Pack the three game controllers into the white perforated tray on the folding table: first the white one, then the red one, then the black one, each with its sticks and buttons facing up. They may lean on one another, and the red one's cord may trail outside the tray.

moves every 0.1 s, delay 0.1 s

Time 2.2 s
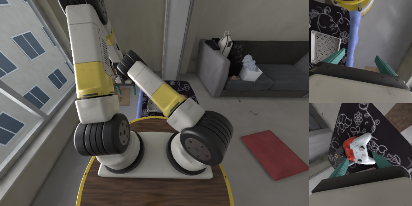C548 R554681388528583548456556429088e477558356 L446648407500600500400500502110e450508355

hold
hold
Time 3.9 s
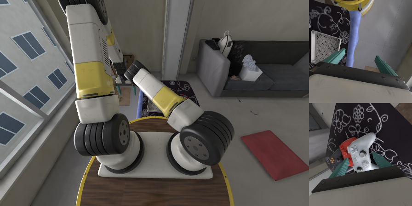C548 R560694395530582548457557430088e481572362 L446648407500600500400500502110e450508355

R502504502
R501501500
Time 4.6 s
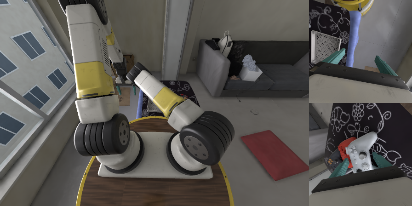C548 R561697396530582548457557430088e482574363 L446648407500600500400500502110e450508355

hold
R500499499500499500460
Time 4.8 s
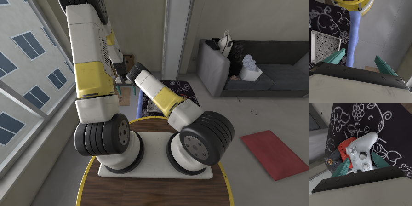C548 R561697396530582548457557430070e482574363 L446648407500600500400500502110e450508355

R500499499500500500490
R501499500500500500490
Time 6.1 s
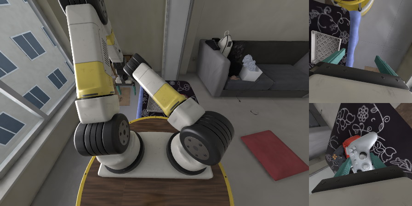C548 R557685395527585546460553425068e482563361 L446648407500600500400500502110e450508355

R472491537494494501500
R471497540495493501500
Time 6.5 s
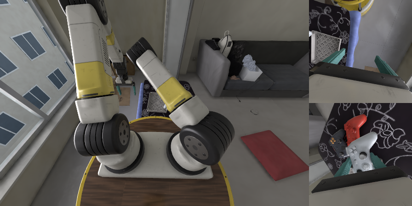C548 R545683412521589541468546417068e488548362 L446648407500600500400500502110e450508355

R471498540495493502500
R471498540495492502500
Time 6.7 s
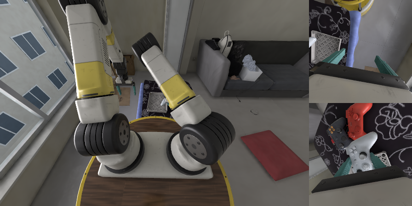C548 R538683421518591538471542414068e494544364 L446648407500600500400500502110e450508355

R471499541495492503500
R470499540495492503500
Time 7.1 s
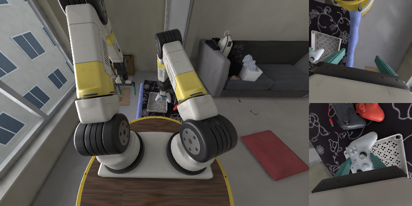C548 R524683439511594532481534408068e516541372 L446648407500600500400500502110e450508355

R473504537495492504500
R477509531496493503500
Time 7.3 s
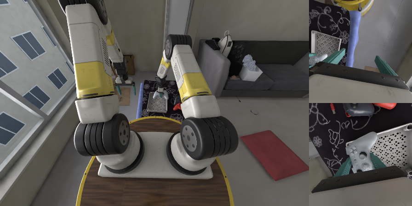C548 R518683448506596529487530405068e528546376 L446648407500600500400500502110e450508355

R485514519498495502500
R492516508
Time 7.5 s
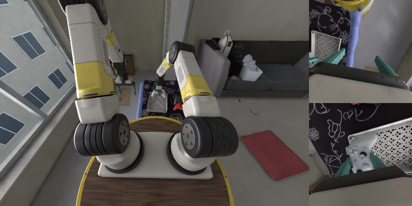C548 R513686455503596526491526404068e534554379 L446648407500600500400500502110e449508355

R497513502
R498507500
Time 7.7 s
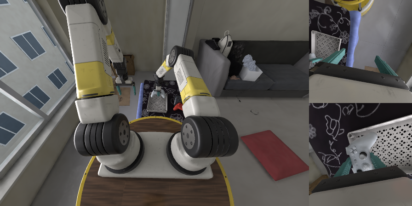C548 R513690456503597526491526404068e535560380 L446648407500600500400500502110e450508355

hold
hold
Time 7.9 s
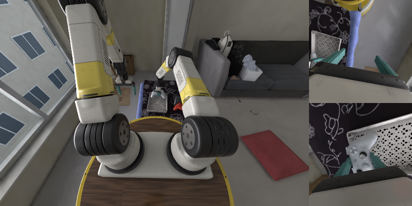C548 R512691456502596526492526404068e534562381 L446648407500600500400500502110e450508355

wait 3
R500499498
hold
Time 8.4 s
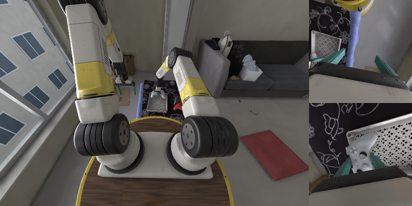C548 R512691456503596526492526404068e534562381 L446648407500600500400500502110e450508355

hold
R500498499
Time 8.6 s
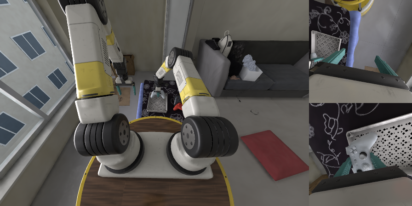C548 R512691456503596526492526404068e534562381 L446648407500600500400500502110e450508355

hold
R500499499
R501502499
R501506499500501501500
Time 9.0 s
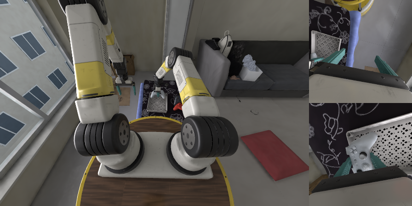C548 R512691456503596526492526404068e534562381 L446648407500600500400500502110e450508355

R501509500
R500511499500500500500
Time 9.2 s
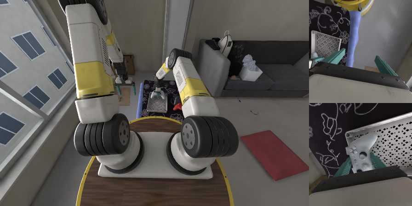C548 R512693456502597526490526404068e534563381 L446648407500600500400500502110e450508355

R500512498
R500509499
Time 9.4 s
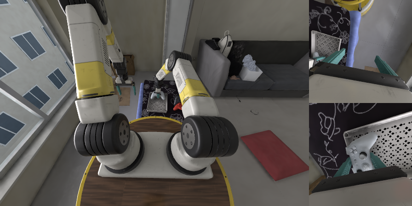C548 R512696456502597526491526404068e534566381 L446648407500600500400500502110e450508355

R500506499
R500503499500500500513
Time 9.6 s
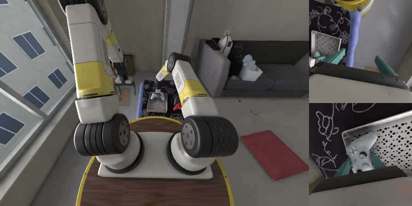C548 R512699456502597526491526404068e534568381 L446648407500600500400500502110e450508355

R500501500
hold
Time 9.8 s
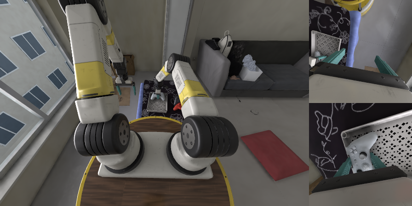C548 R512699456502597526491526404068e533569382 L446648407500600500400500502110e450508355

hold
hold
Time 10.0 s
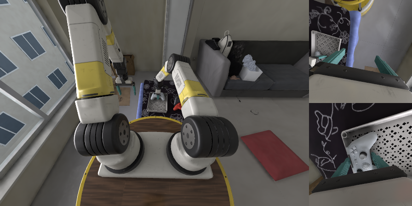C548 R512699456502597526491526404081e534570382 L446648407500600500400500502110e450508355

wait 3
R500493497
R500485494
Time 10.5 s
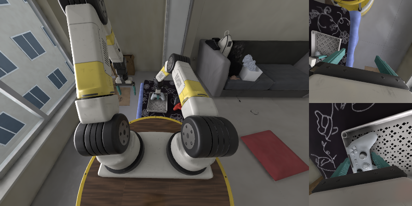C548 R512699456502597526491526404081e534570382 L446648407500600500400500502110e450508355

R500472492
R501463488
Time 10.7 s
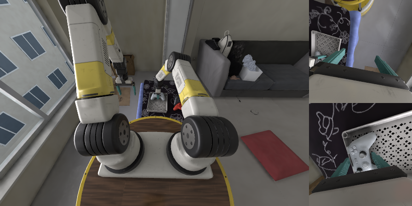C548 R512696455502597526491526404081e533566381 L446648407500600500400500502110e450508355

R509461482500502500500
R520466476499505500500
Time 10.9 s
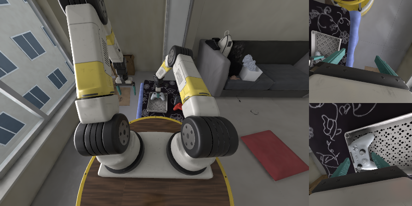C548 R512688453502597526491526404081e534557380 L446648407500600500400500502110e450508355

R531478472498507501500
R540491469497509501503
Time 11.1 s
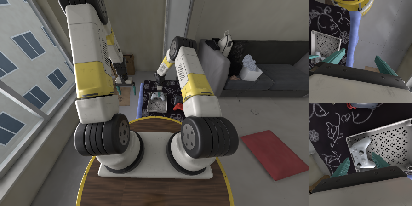C548 R516681448503597526487526404081e535547377 L446648407500600500400500502110e450508355

R544498468497511501500
R545500468497513501500
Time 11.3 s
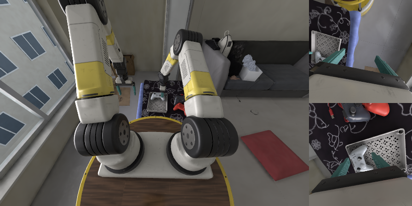C548 R525679441504597524481524405081e539541376 L446648407500600500400500502110e450508355

R544501468497512501500
R544502468498511500500
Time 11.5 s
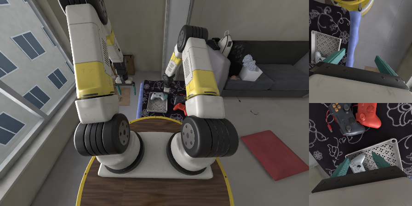C548 R535679435505597522471522407084e542537374 L446648407500600500400500502110e449508355

R544502469498510500500
R543503469498509500500
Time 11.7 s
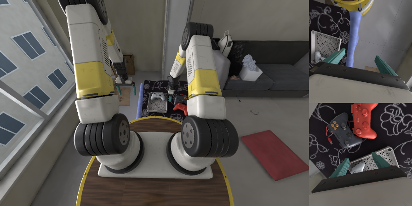C548 R545679428507598520463521409084e545534373 L446648407500600500400500502110e449508355

R542504470498508500500
R538504472499508500500
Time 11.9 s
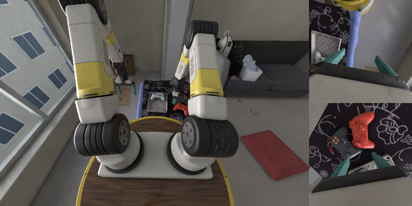C548 R554680421508598518457519412084e549532372 L446648407500600500400500502110e450508355

R531503477499506500500
R521502484499504500500 L500499499
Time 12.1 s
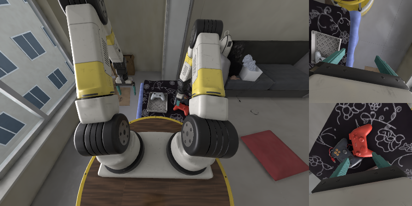C548 R563681415509598517451519415084e553532371 L446648407500600500400500502110e449508355

R513501490
R507500494
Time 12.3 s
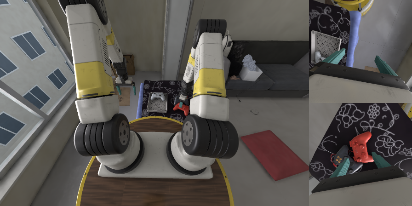C548 R568681411509598516449518416084e556531370 L446648407500600500400500502110e449508355

hold
R500499499500501500500
